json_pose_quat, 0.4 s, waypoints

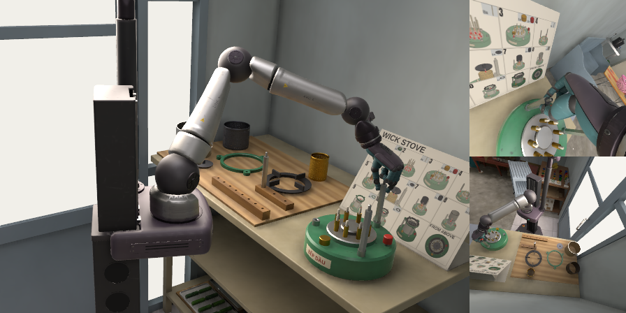R 637 -49 196, -1 2 -100, 80 -60 -2, 3, tips 17 33 124, 16 59 125, 7 44 65, -9 41 57, -21 40 52. Base. Camera -98 -1204 776, 23 90 -37, 97 -22 6
{"arm": {"position": [0.637, -0.049, 0.196], "rotation": [0.012, -0.894, -0.447, -0.001], "gripper": 0.003, "thumb": [0.017, 0.033, 0.124], "index": [0.016, 0.059, 0.125], "middle": [0.007, 0.044, 0.065], "ring": [-0.009, 0.041, 0.057], "little": [-0.021, 0.040, 0.052]}, "base": [0.000, 0.000, 0.000]}

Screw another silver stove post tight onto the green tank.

{"arm": {"position": [0.637, -0.047, 0.197], "rotation": [0.001, -1.000, 0.028, 0.000], "gripper": 0.000, "thumb": [0.019, 0.054, 0.117], "index": [0.019, 0.037, 0.117], "middle": [0.006, 0.044, 0.064], "ring": [-0.010, 0.042, 0.056], "little": [-0.021, 0.041, 0.051]}}
